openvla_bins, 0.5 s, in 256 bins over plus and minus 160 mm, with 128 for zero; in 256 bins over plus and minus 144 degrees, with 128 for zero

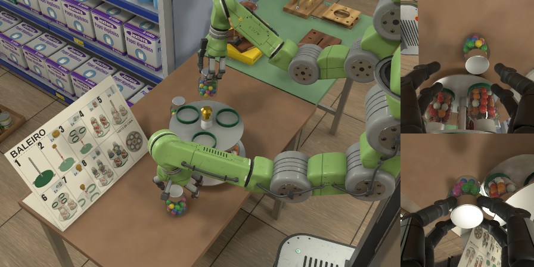R 29 -205 1500, -18 72 67, 35 68 -64, 28, tips 19 -22 145, 18 22 146, -18 22 146, -18 -22 146. L -59 152 1293, 9 46 88, -95 -23 21, 79, tips 18 47 147, 18 -48 147, -18 -47 147, -18 47 147. Base. Camera 1197, 0 -68 -73

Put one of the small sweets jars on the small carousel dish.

101 117 57 128 133 132 26 128 128 128 128 128 128 128 128 128 128 128 128 130 127 127 128 128 128 161 128 128 128 128 128 128 128 128 128 128 128 128 128 128 128
